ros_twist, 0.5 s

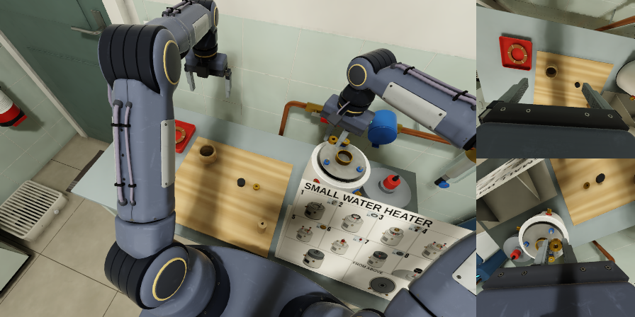R 523 -86 296, 0 1 -100, 34 94 1, 25. L 582 315 311, 0 0 -100, 7 -100 0, 110. Base. Head 20 56. Camera 41 24 811, 53 19 -83, 34 -94 0

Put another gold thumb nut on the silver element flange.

right_twist: {linear: {x: 0.007, y: -0.027, z: -0.065}, angular: {x: -0.01, y: 0.01, z: 0.50}}
right_gripper: {position: 0.011}
left_twist: {linear: {x: 0.000, y: 0.000, z: 0.000}, angular: {x: 0.00, y: 0.00, z: 0.00}}
left_gripper: {position: 0.110}
cmd_vel: {linear: {x: 0.000, y: 0.000}, angular: {z: 0.000}}
head: {pan: 0.00, tilt: 0.00}
